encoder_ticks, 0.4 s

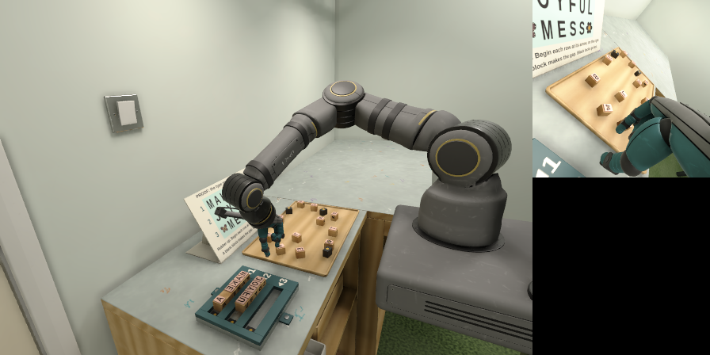R joints 22 68 64 102 99 -97 -13, 430 84 73, 1 0 -100, -7 -100 0, 19, tips 13 17 104, 13 61 106, 6 36 62. Torso joints 573. Base. Camera 126 595 452, 49 -81 -31, -87 -49 -7
2293,2820,2775,3210,3179,941,1898,19,13,17,104,13,61,106,6,36,62,573,0,0,2048

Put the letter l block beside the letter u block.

2400,2860,2760,3062,3373,900,2145,19,13,17,105,13,61,106,6,36,62,573,0,0,2048
